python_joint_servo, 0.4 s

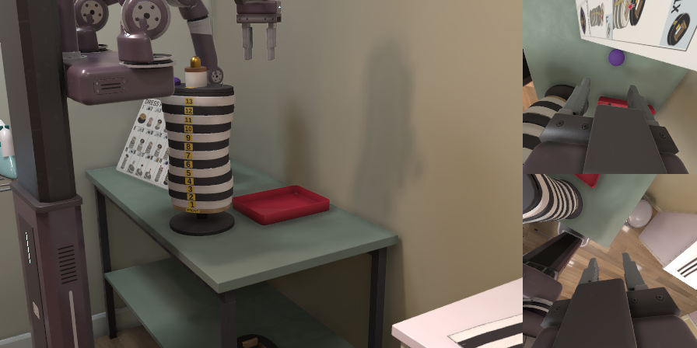R joints 23 -17 37 114 0 46 -61, 300 -290 1226, 1 0 -100, 61 -79 1, 45. L joints 1 61 26 80 0 14 86, 452 193 894, -2 0 -100, 100 -5 -2, 69. Torso joints 899. Base. Camera -551 -1479 1366, 56 78 -28, 81 -59 -1
right.servo_j([0.401, -0.303, 0.638, 1.997, 0.002, 0.802, -1.063])
right.gripper.move(0.045)
left.servo_j([0.012, 1.064, 0.448, 1.402, 0.005, 0.242, 1.501])
left.gripper.move(0.069)
torso.move(0.899)
base.move(0.000, 0.000, 0.000)

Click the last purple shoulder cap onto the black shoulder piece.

left.servo_j([0.043, 1.433, 0.372, 1.072, 0.004, 0.268, 1.721])
